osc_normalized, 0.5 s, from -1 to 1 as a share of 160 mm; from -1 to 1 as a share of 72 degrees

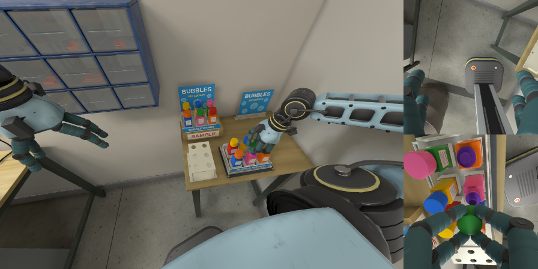R 304 -358 149, 18 15 -97, -90 43 -10, 8, tips 20 -12 130, 19 12 130, -19 7 129, -19 -9 129. L 422 153 316, 0 0 -100, 0 -100 0, 112, tips 19 66 131, 19 -66 131, -19 -66 131, -19 66 131. Base. Camera 121 -36 577, 58 -30 -76, -46 -89 0

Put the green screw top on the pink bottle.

[-0.026, -0.046, -0.041, -0.037, 0.040, 0.000, 1.00, 0.000, 0.000, 0.000, 0.000, 0.000, 0.000, 0.000, 0.000, 0.000, 0.000, 0.000, 0.000, 0.000, 0.000, 0.000, 0.000, 0.000, 0.000, -1.00, 0.000, 0.000, 0.000, 0.000, 0.000, 0.000, 0.000, 0.000, 0.000, 0.000, 0.000, 0.000, 0.000, 0.000, 0.000]
